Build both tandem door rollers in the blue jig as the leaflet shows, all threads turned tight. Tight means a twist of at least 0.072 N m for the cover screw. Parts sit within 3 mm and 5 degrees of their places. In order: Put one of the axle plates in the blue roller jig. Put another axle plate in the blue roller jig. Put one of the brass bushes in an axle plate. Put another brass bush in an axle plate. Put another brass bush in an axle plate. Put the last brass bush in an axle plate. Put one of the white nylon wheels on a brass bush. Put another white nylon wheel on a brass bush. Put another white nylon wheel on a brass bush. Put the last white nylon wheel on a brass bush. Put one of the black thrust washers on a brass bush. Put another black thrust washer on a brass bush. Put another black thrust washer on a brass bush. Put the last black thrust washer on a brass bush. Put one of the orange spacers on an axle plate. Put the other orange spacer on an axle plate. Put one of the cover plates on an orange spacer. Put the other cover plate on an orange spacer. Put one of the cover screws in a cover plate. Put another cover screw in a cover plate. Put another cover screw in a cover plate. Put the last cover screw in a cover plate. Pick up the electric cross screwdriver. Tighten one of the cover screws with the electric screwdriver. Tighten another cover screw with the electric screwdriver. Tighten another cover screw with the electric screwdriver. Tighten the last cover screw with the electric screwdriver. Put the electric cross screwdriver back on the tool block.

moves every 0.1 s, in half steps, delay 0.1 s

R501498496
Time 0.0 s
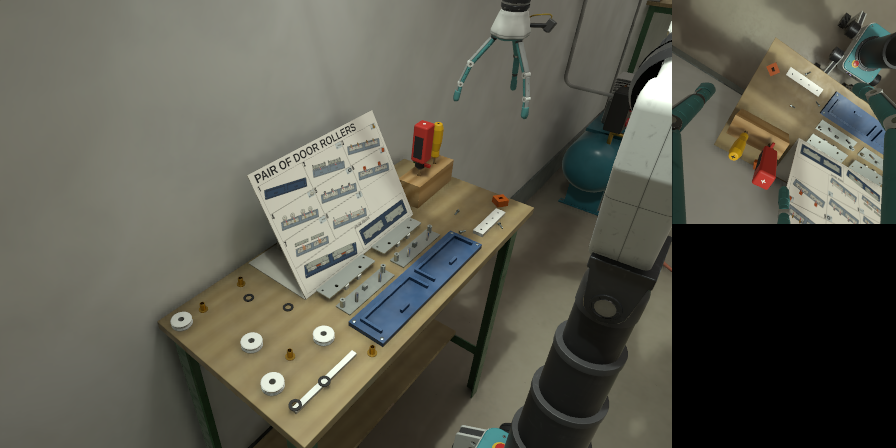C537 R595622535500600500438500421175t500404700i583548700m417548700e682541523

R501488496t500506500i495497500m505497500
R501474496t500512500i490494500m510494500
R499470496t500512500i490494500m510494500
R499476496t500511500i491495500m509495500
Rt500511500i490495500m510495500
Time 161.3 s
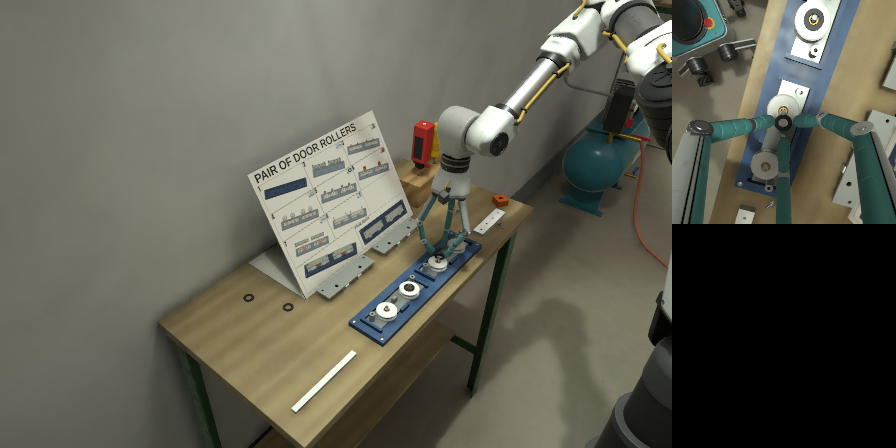C537 R558687475495599489440506580026t500481699i517510699m483509699e633561504

R501498496
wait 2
R501508496
R501516496
R501520496
R501516496500502500500
R501510496
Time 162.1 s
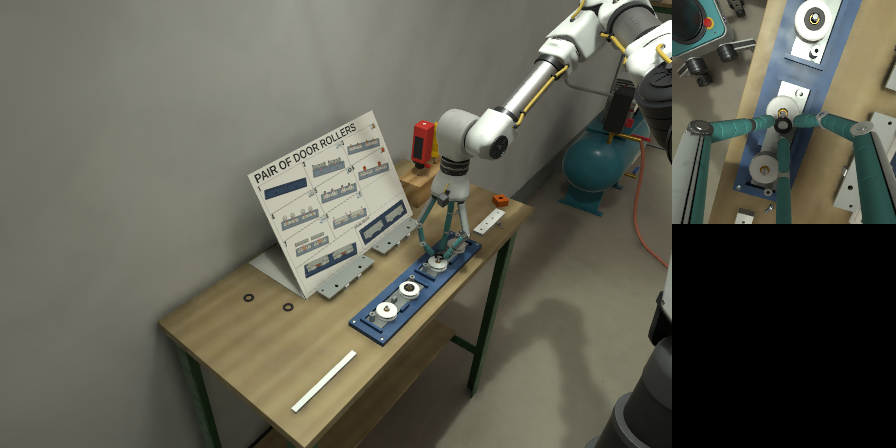C537 R557689475495599489440506580026t500481699i517510699m483509699e632562504

hold
hold
hold
hold
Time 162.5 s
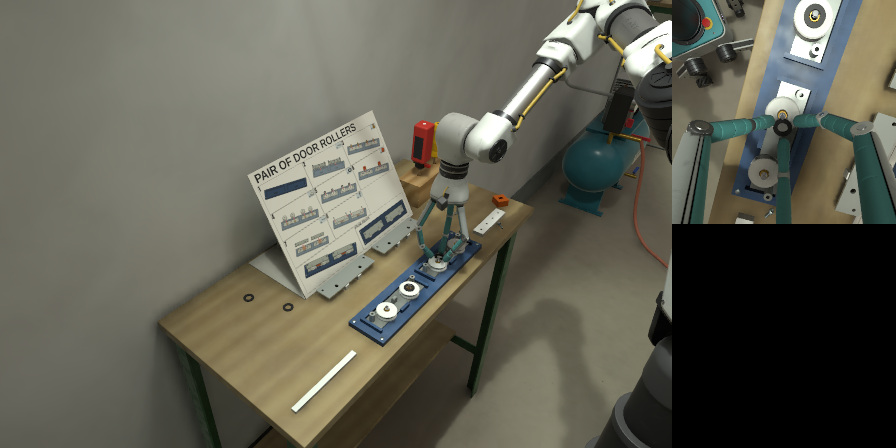C537 R557691475495599489441506581026t500481699i517510699m483509699e631563504

Rt500505500i497498500m504498500
hold
Rt500505500i497498500
Rt500505500i497498500m504498500
Rt500505500i497498500
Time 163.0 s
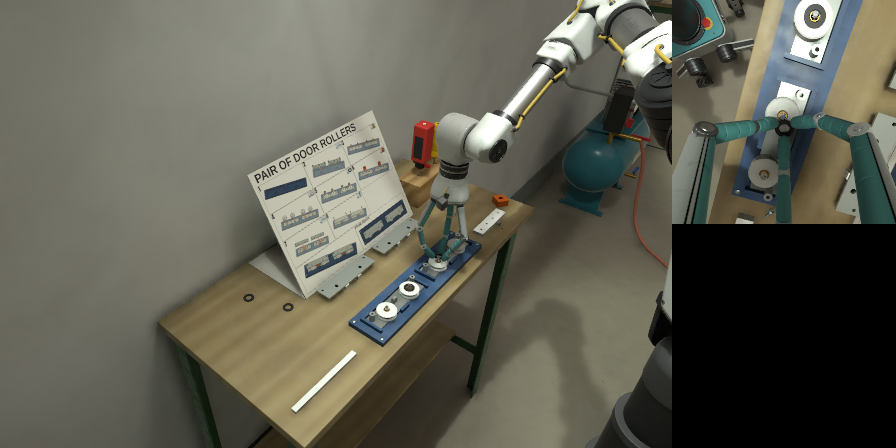C537 R557691475495599489441506581017t500486699i514508699m487508699e631563504

Rt500505500i497498500m504498500
Rt500502499i499499499m502499499
Rt500505498i494497498m508495497
Rt500506497i493496497m509494496
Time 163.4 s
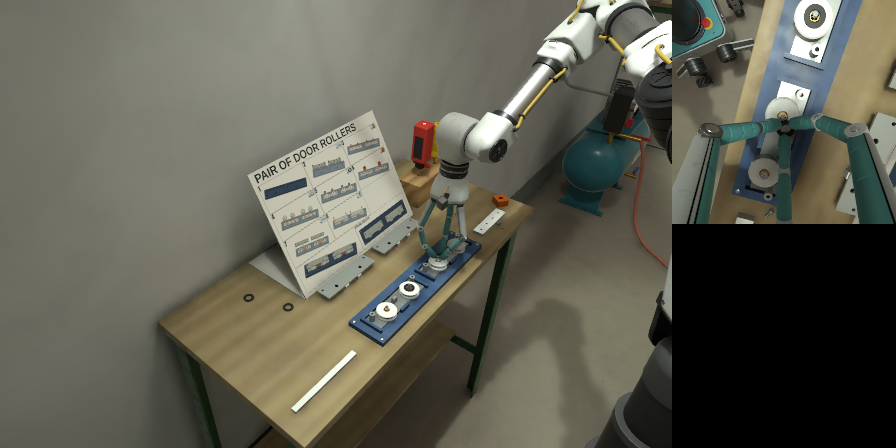C537 R557690475495599489441506581012t500490699i511506699m488507700e631563504

Rt500504498i494497498m508495497
Ri493497498
Rt500504499
hold
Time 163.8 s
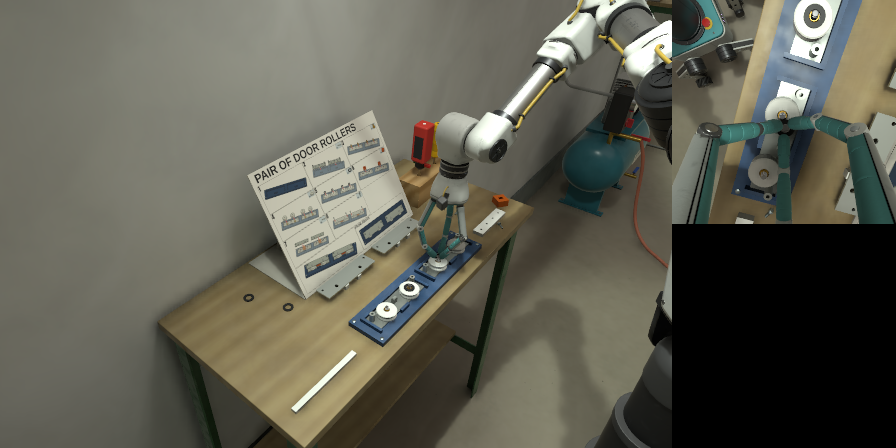C537 R557690475495599489441506581010t500491698i511506699m488507699e631563504

hold
hold
R502490498
R503482496t500503499i495498498m507496497
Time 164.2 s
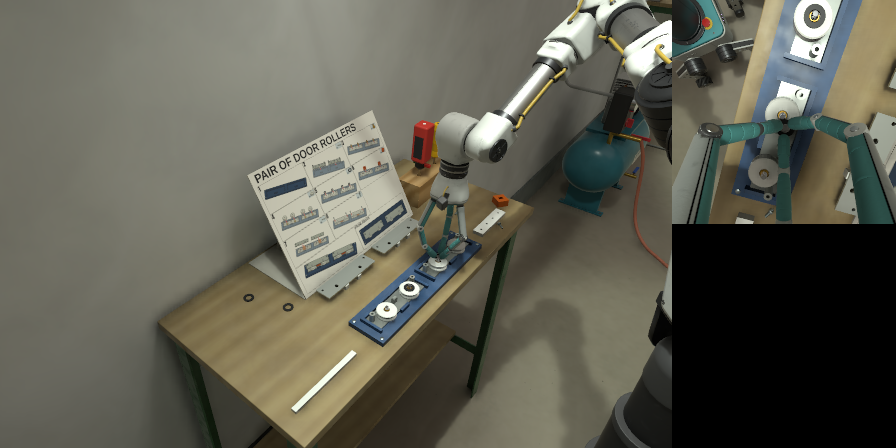C537 R557690475495599489441506581010t500491698i511506699m488507699e631563504

R500478488507498497500
R495482477513498494500t500502499m507496498
R490488468517498492500m506497498
R489492466517498492500
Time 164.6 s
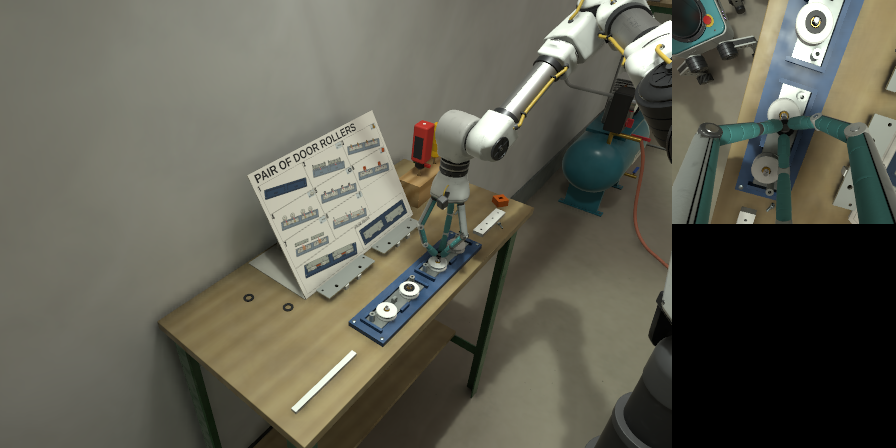C537 R557688473497600492441504580010t500491698i511505698m488506699e631563504

R492494475513498494500i496499499
hold
hold
hold
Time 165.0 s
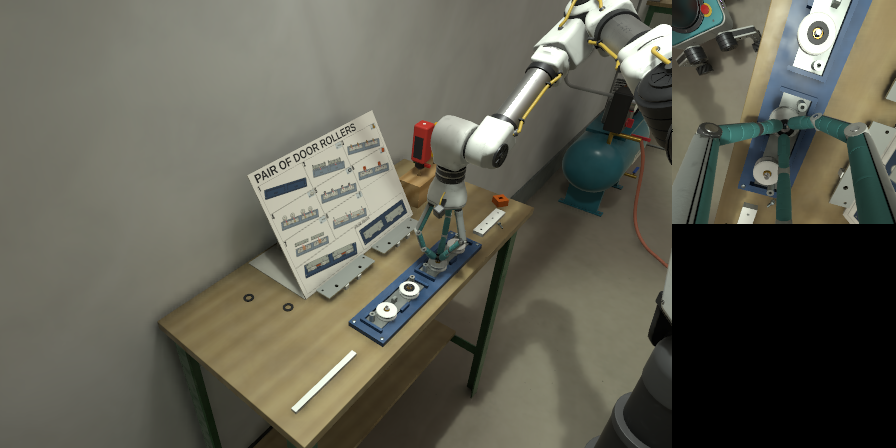C537 R556687470500600499440501580010t500491698i511505699m488507699e627567505

hold
hold
R504504501
R504508503
R504512503
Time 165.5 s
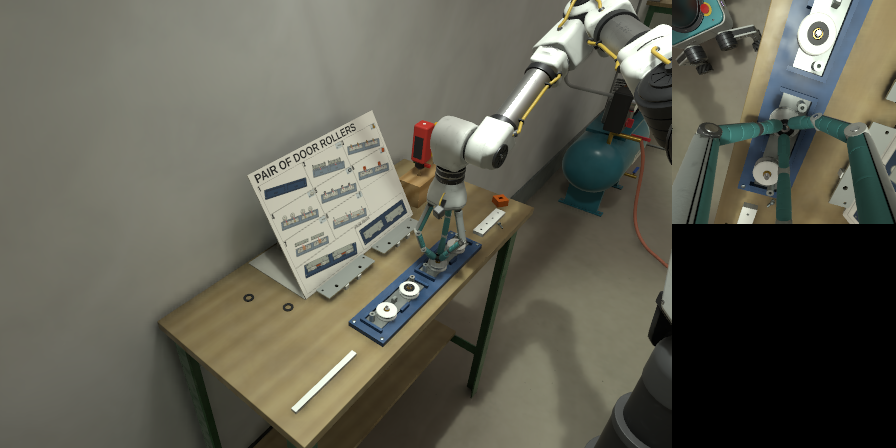C537 R556688471500600499440501580010t500491698i511506699m488507699e626567505

R502510500
R502506498
hold
hold
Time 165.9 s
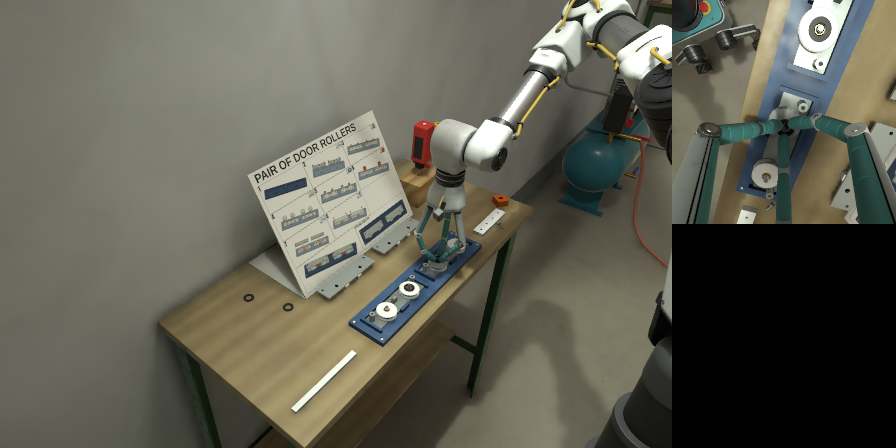C537 R556690471500600499440501580010t500491698i511506699m488507699e626567505

hold
R502500498t500502500
Rt500499500i498500499m503498499
Rt500495501i501502500m499500500
R503500496t500492501i503503501m497502500
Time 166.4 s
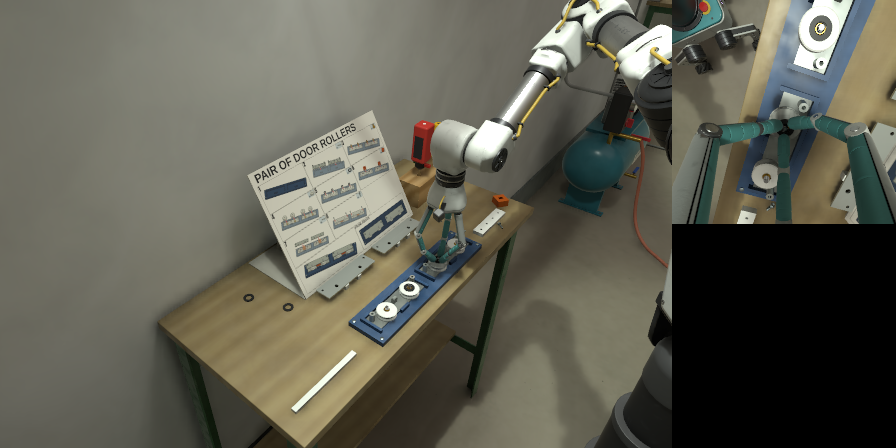C537 R556690471500600499440501580011t500491698i511506698m488506699e626567505

R501500494t500493501i504503501
R499500490
R498500488
R496498487
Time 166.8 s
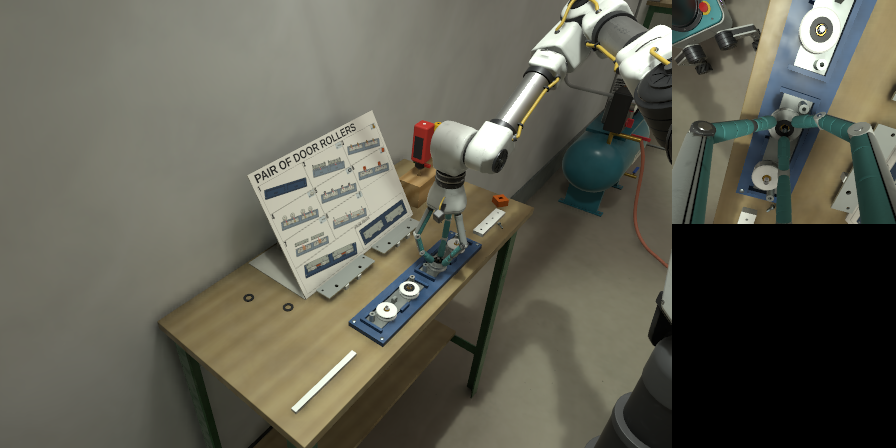C537 R556690470500600499440501580021t500483699i515509699m486508699e625568505

R497498490
hold
R501494494
R503490496
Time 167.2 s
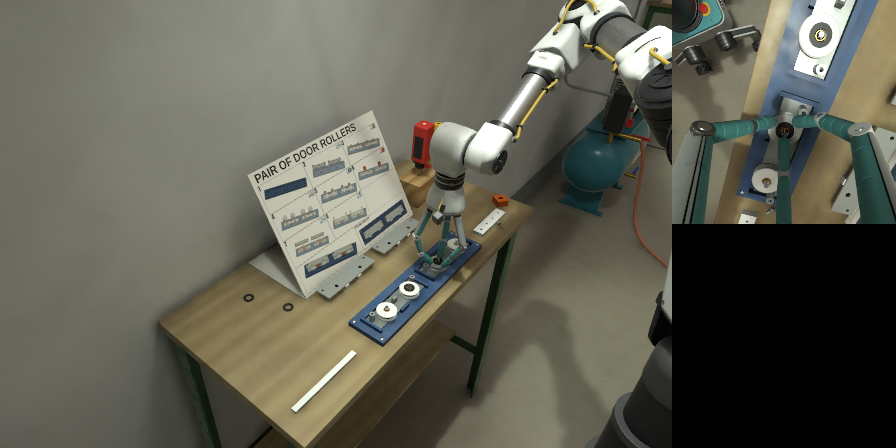C537 R556690469500600499440501580022t500483699i515509699m484509699e624568505

R502482500
R504476501m501500500
R504478501
hold
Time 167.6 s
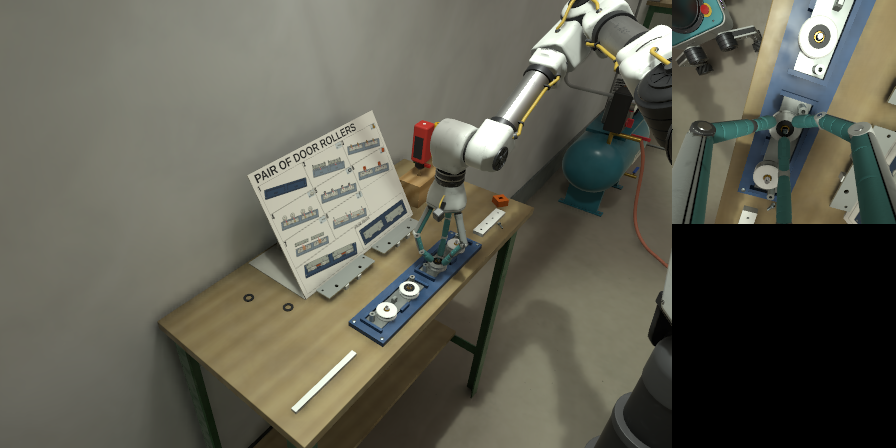C537 R556688469500600499440501580022t500483699i515509699m485509699e625567505

R502492500
hold
hold
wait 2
R484498488502492500500t500499500i501500500m499500500
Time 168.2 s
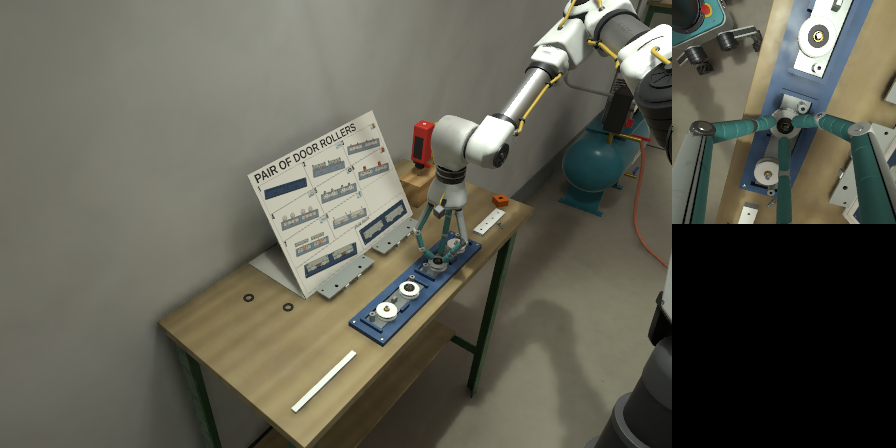C537 R556687470500600499440501580022t500483699i515509699m485509699e626567505

R463498474502484500500
R431498458500472500500
R409498444500462500500
R392498434500454500500
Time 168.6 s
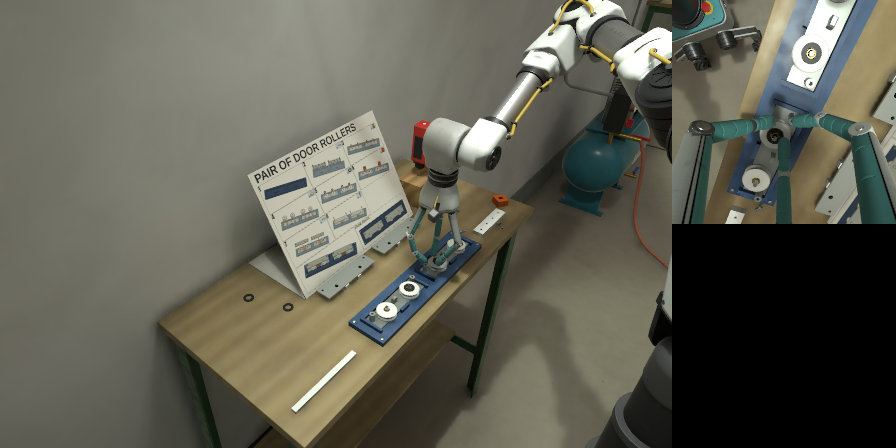C537 R550687466500600500433500574024t500482699i516509699m484509699e622570505

R385498427502448500500
R380496424500448500500e382570479
R378496424500446502500e383562473
R378496424500446502500e380554464
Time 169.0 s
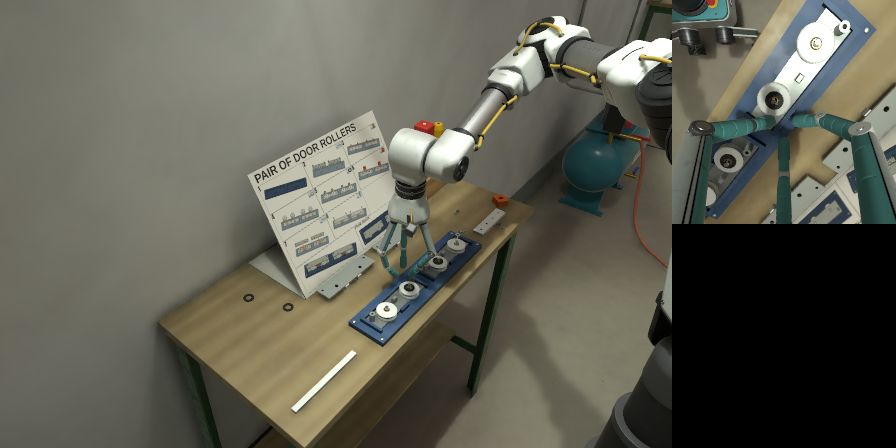C537 R532687456501600500416501554024t500482699i516509699m484509699e605582504

R378496424502446502500e381548458
R378496424502446502500
R380496424502448500500
R380496424502448500500
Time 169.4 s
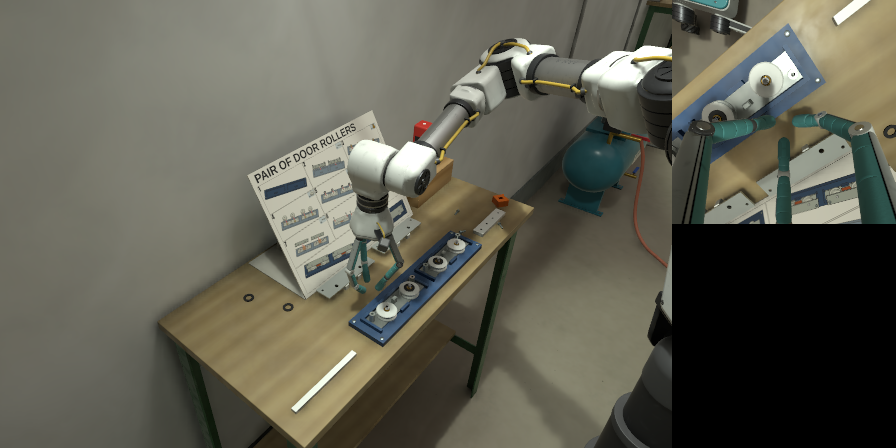C537 R512687445500600500404500527024t500482699i516509699m484509699e586590498

R380496424500450500500
R377496430500458502500
R377496442500470502500
R383496487e422506440
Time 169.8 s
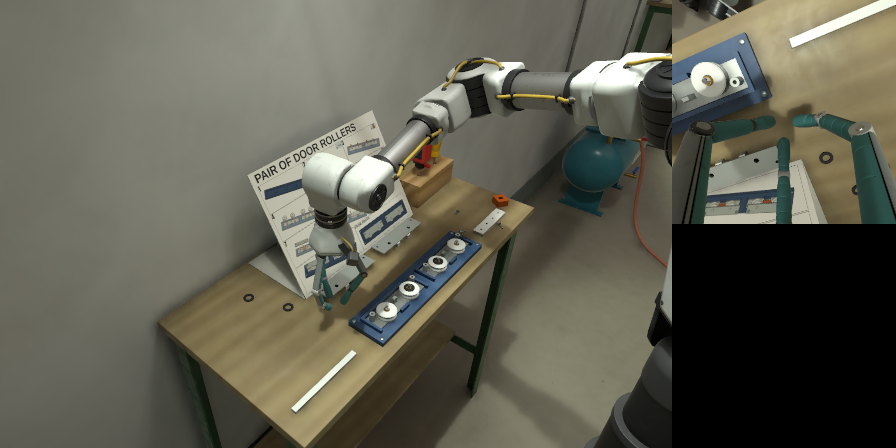C537 R493687434501600500400501502024t500482699i516509699m484509699e568596488

R392498533
R404504565
R421512573500498502500
R446526555
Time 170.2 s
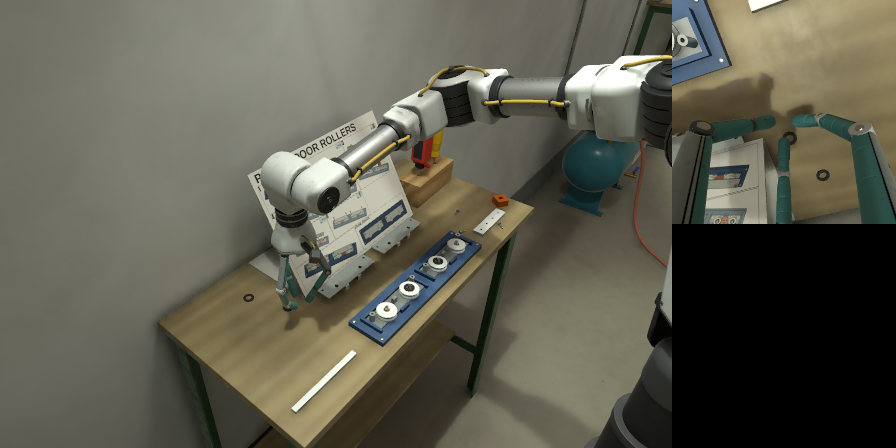C537 R476688438501600500400501497024t500482699i516509699m484509699e557596479

R469534532
R488530510
hold
hold
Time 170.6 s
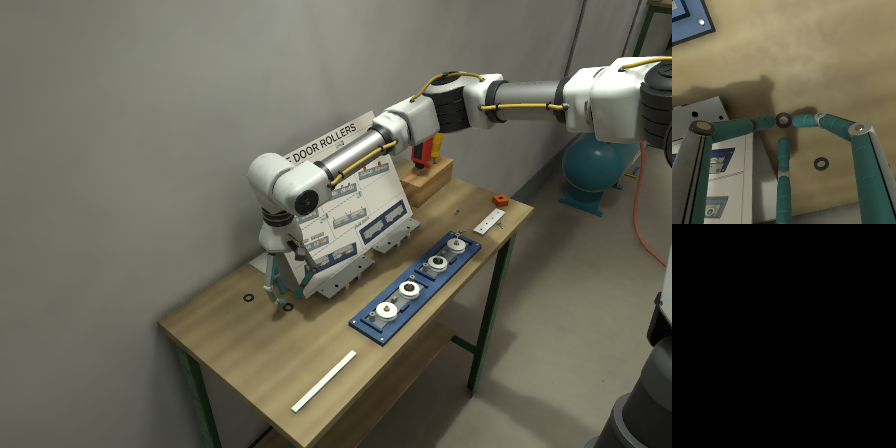C537 R470692444500600500400500496024t500482699i516509699m484509699e554598476

R502500498
hold
hold
R502508498
R502520498
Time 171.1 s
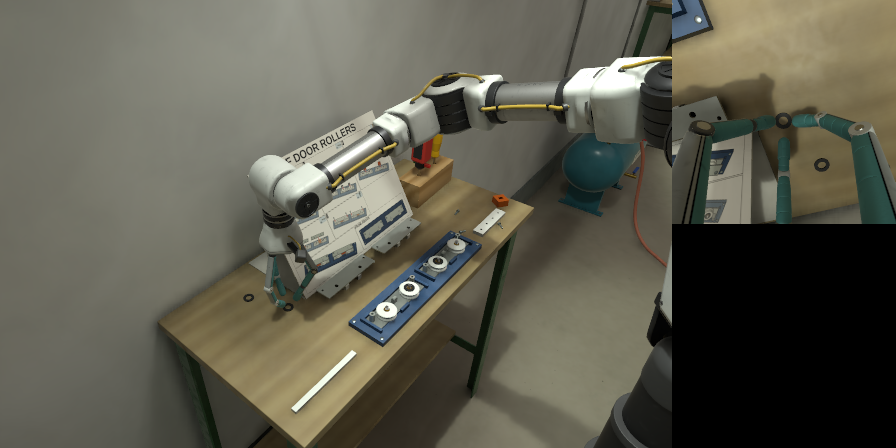C537 R470693444500600500400500496024t500482699i516509699m484509699e554599476

R502528498
R500526498
R500520498
R502512498
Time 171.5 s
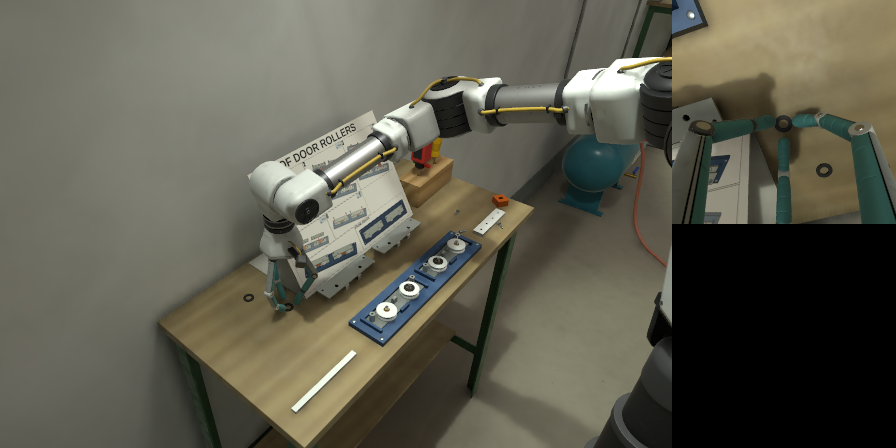C537 R470697444500600500400500496024t500482699i516509699m484509699e554600475

R502508498
hold
R502500498
hold
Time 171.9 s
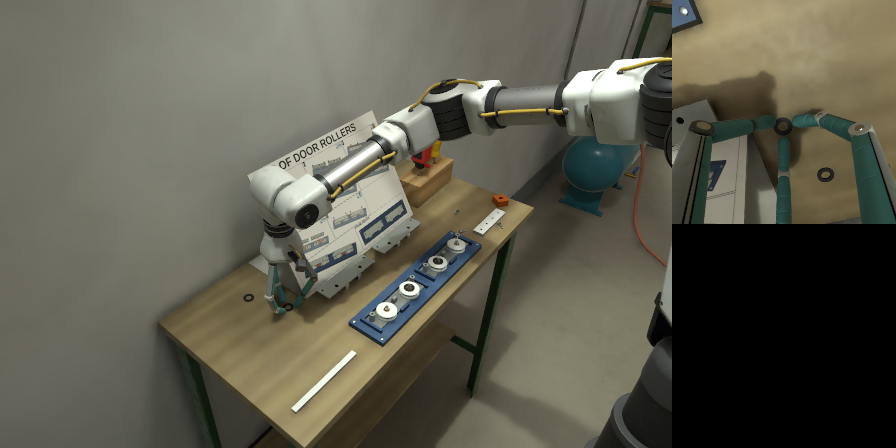C537 R470699444500600500400500496024t500482699i516509699m484509699e554601475

Ri500501500
hold
Rt500503500i498499500m502499500
Rt500505500i496498500m504498500
hold
Rt500505500i496498500m504498500
Rt500505500i496498500m504498500
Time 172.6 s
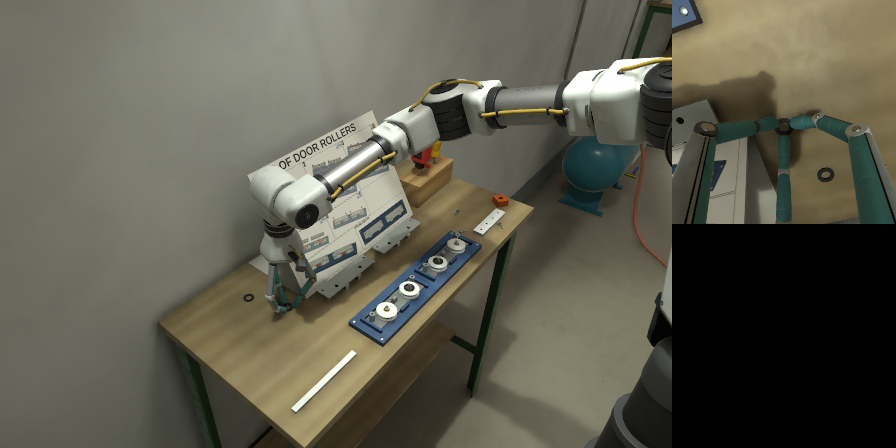C537 R470699444500600500400500496016t500486699i513507699m487507699e554601475

Rt500505500i496498500
Rt500505500i496497500m504497500
Rt500501500i500499500m504497500
Rt500504498i496497498m504497498
Rt500508497i491495496m509495496
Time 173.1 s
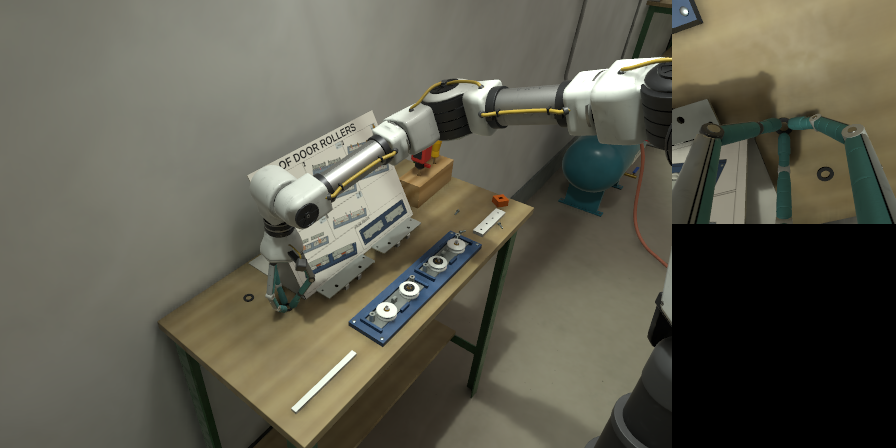C537 R470698444500600500400500496010t500489700i511506700m490506700e554601475

hold
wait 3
R505480495
R512460490t500507498i492495497m508495497
R531442468t500506498m507495497
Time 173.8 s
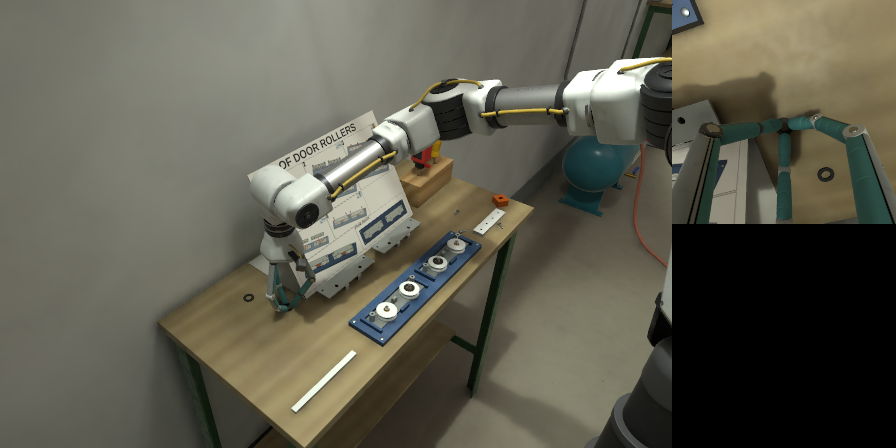C537 R471698444500600500400500496010t500490700i511506700m490507700e554601475

R556436446i492496497e522474531
R582438433e533474539
R602444440i493496497e542476544
R617458472e561478555
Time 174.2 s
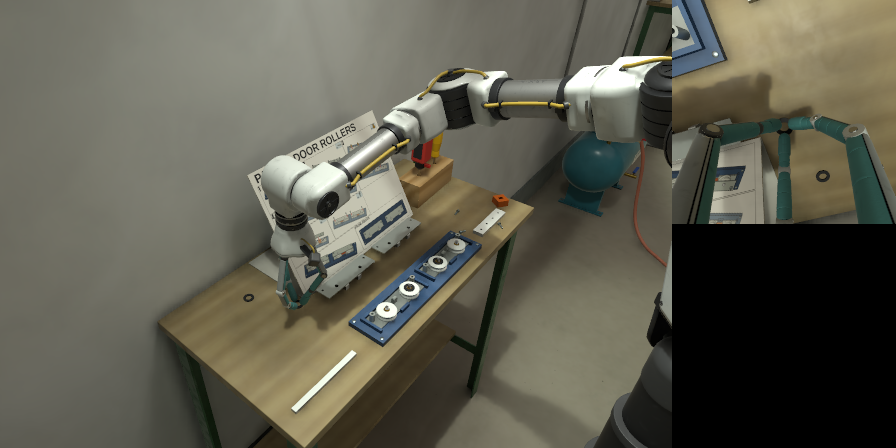C537 R478689436499600500400499496010t500490700i511506700m490507700e557598479

R624472508e581476566
R627484543500500498500
R624490564
R623494574
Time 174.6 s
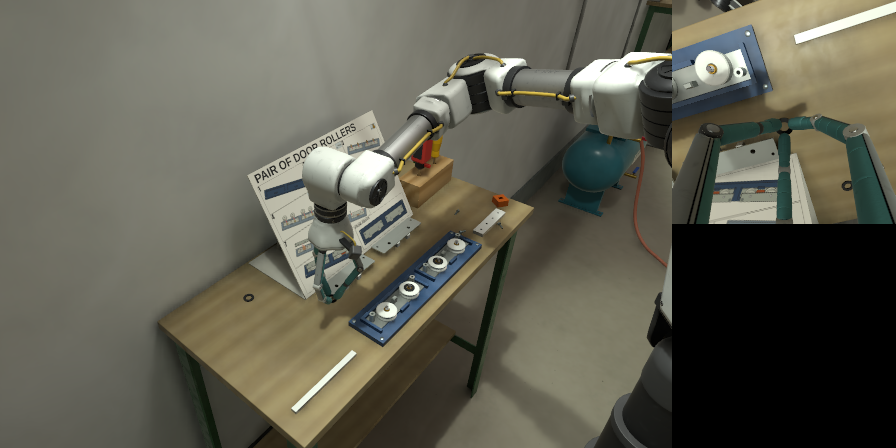C537 R497685437499600500400499496010t500490700i511506699m490507700e568594489

R620496578
R620498578
R620498578t500505498
R620498578
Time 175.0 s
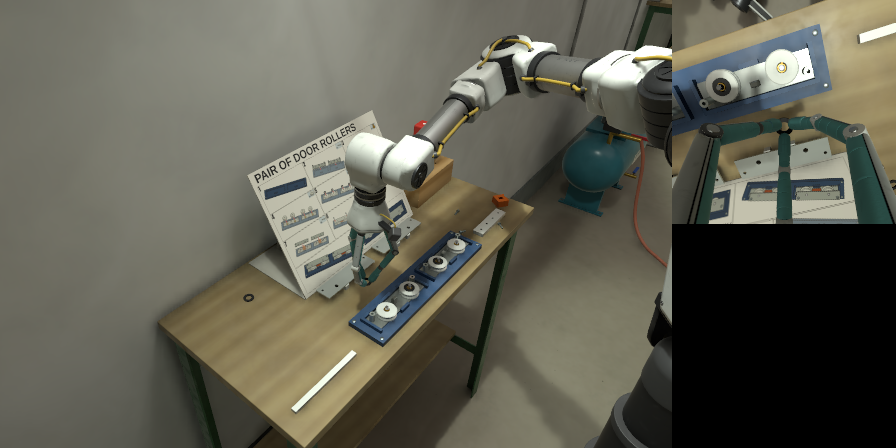C537 R515684450499600500400500496010t500490700i511506699m490507700e587589499

R620496580
R620496580i493496498m506496498
R620496580
R620496578
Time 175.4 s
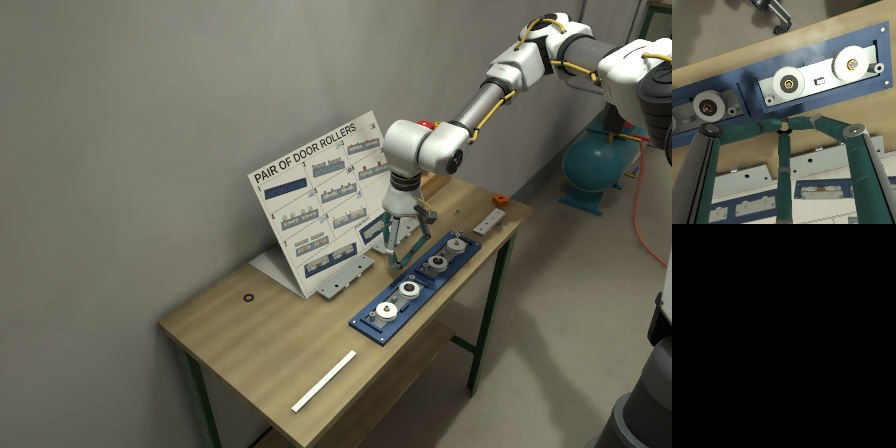C537 R534684462500600500400500496010t500490699i511506700m490507700e606580504

R618496578
R620498580
R618496580e613428486
R616496577
